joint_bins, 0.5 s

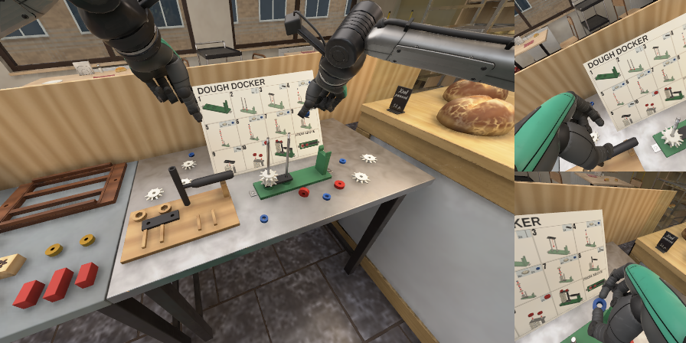R joints 118 25 -88 82 65 -72 92, 691 -19 219, 17 37 -91, 92 -40 0, 7, tips 18 31 107, 18 61 108, 7 44 65, -10 42 58, -22 41 52. L joints 126 60 -79 115 75 -94 87, 548 203 282, 13 -23 -97, -87 -49 0, 17, tips 15 -25 124, 15 -70 126, 6 -43 74, -10 -40 66, -21 -39 59. Torso joints 135. Base. Head 10 24. Camera 213 16 418, 75 16 -64, 17 -98 -5

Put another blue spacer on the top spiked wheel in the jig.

127 101 124 156 108 86 210 0 128 128 128 128 128 128 128 129 127 128 128 127 128 129 127 128 127 128 128 128 128 128 45 128 128 128 128 128 128 128 128 128 128 128 128 128 128 128 128 128 128 128 128 128
